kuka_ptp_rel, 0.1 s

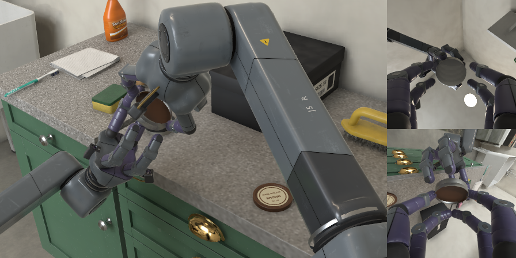R joints 61 36 -55 106 -108 66 144, 614 100 235, 37 62 -70, -20 78 59, 65, tips 23 -41 175, 22 43 176, -22 8 167, -22 -8 167. L joints 0 6 6 90 150 -79 147, 592 118 205, 22 -55 81, 76 62 21, 78, tips 22 49 176, 22 -48 176, -22 -48 176, -22 48 176. Torso joints 663. Camera 93 -445 658, 62 57 -54, 66 -75 -4

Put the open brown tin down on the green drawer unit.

R: PTP_REL {A1 1.28, A2 -0.94, A3 -0.27, A4 -2.22, A5 0.22, A6 1.17, A7 -1.96}
R: GRIP(50.2)
L: PTP_REL {A1 -0.30, A2 0.21, A3 0.42, A4 -0.62, A5 0.27, A6 -0.95, A7 -0.08}
L: GRIP(80.5)
